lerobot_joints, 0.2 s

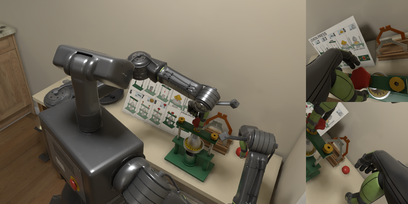R joints 38 36 -3 116 58 -96 -6, 497 -251 275, 21 5 -98, 80 56 20, 62, tips 15 8 124, 21 85 125, 4 85 125, -13 86 122, -28 88 109. L joints 103 -5 -94 80 73 -109 124, 486 -57 268, 0 -1 -100, -71 -70 0, 61, tips 15 -9 124, 24 -85 125, 6 -84 125, -10 -40 66, -21 -38 59. Torso joints 467. Base. Camera -222 -473 977, 56 55 -62, 73 -68 7
{"right_j1.pos": 38.4, "right_j2.pos": 35.8, "right_j3.pos": -2.6, "right_j4.pos": 115.8, "right_j5.pos": 57.6, "right_j6.pos": -95.8, "right_j7.pos": -6.2, "right_grip.pos": 64, "right_thumb_x.pos": 14.7, "right_thumb_y.pos": 8.2, "right_thumb_z.pos": 124.0, "right_index_x.pos": 21.0, "right_index_y.pos": 84.9, "right_index_z.pos": 125.1, "right_middle_x.pos": 4.0, "right_middle_y.pos": 85.0, "right_middle_z.pos": 124.9, "right_ring_x.pos": -12.7, "right_ring_y.pos": 85.9, "right_ring_z.pos": 121.7, "right_little_x.pos": -27.8, "right_little_y.pos": 87.8, "right_little_z.pos": 109.4, "left_j1.pos": 102.7, "left_j2.pos": -4.7, "left_j3.pos": -93.8, "left_j4.pos": 79.6, "left_j5.pos": 73.3, "left_j6.pos": -109.4, "left_j7.pos": 123.8, "left_grip.pos": 63, "left_thumb_x.pos": 14.9, "left_thumb_y.pos": -8.8, "left_thumb_z.pos": 124.2, "left_index_x.pos": 24.0, "left_index_y.pos": -84.6, "left_index_z.pos": 125.4, "left_middle_x.pos": 6.3, "left_middle_y.pos": -84.3, "left_middle_z.pos": 125.0, "left_ring_x.pos": -9.9, "left_ring_y.pos": -40.1, "left_ring_z.pos": 65.9, "left_little_x.pos": -21.4, "left_little_y.pos": -38.5, "left_little_z.pos": 59.1, "t1.pos": 466.7, "forward.pos": 0.0, "left.pos": 0.0, "turn_left.pos": 0.0}

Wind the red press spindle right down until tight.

{"right_j1.pos": 38.4, "right_j2.pos": 35.8, "right_j3.pos": -2.7, "right_j4.pos": 115.8, "right_j5.pos": 57.6, "right_j6.pos": -95.8, "right_j7.pos": -6.2, "right_grip.pos": 65, "right_thumb_x.pos": 14.8, "right_thumb_y.pos": 7.8, "right_thumb_z.pos": 123.9, "right_index_x.pos": 21.0, "right_index_y.pos": 85.2, "right_index_z.pos": 125.0, "right_middle_x.pos": 4.0, "right_middle_y.pos": 85.0, "right_middle_z.pos": 124.9, "right_ring_x.pos": -12.7, "right_ring_y.pos": 85.3, "right_ring_z.pos": 121.7, "right_little_x.pos": -27.8, "right_little_y.pos": 87.8, "right_little_z.pos": 109.4, "left_j1.pos": 104.7, "left_j2.pos": -13.3, "left_j3.pos": -99.2, "left_j4.pos": 62.2, "left_j5.pos": 86.4, "left_j6.pos": -115.7, "left_j7.pos": 140.9, "left_grip.pos": 64, "left_thumb_x.pos": 14.7, "left_thumb_y.pos": -8.5, "left_thumb_z.pos": 124.2, "left_index_x.pos": 24.0, "left_index_y.pos": -84.8, "left_index_z.pos": 125.4, "left_middle_x.pos": 6.3, "left_middle_y.pos": -84.1, "left_middle_z.pos": 125.0, "left_ring_x.pos": -9.9, "left_ring_y.pos": -40.1, "left_ring_z.pos": 65.9, "left_little_x.pos": -20.8, "left_little_y.pos": -38.7, "left_little_z.pos": 58.5, "t1.pos": 466.3, "forward.pos": 0.0, "left.pos": 0.0, "turn_left.pos": 0.0}
